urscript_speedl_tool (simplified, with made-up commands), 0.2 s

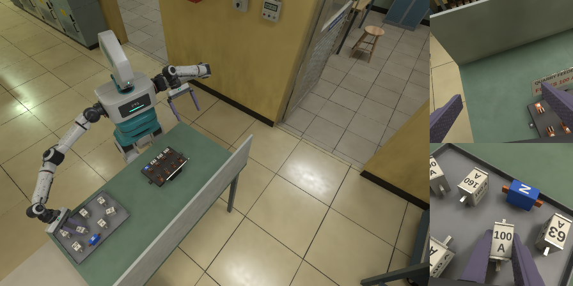R -711 1329 400, 57 81 -13, -22 0 -98, 29. L -137 985 972, 39 79 -47, -77 0 -64, 128. Base. Camera 1358, 1 79 61, 100 -2 0

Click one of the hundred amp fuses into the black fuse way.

right: speedl(in_tool([0.047, 0.000, -0.066, 0.00, 0.00, 0.00]), a=5)
right: rq_move(255)
left: speedl(in_tool([0.000, 0.000, 0.000, 0.00, 0.00, 0.00]), a=5)
left: rq_move(0)
set_base([0.000, 0.000, 0.00])
